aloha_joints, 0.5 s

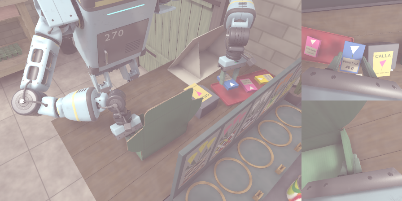R joints 59 43 -62 114 29 -80 62, 490 -204 23, 47 0 -88, 1 -100 0, 9. L joints 123 55 -118 105 -92 66 -145, 501 305 128, 12 -3 -99, -26 -97 0, 55. Torso joints 459. Base. Camera 873 -387 736, -56 39 -73, 57 82 0
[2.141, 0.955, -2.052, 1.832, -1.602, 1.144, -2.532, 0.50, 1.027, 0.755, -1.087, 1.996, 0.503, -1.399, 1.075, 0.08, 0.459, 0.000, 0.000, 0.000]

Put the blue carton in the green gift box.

[2.116, 0.673, -2.010, 1.852, -1.621, 1.165, -2.115, 0.48, 1.026, 0.755, -1.088, 1.996, 0.501, -1.398, 1.075, 0.00, 0.458, 0.000, 0.000, 0.000]
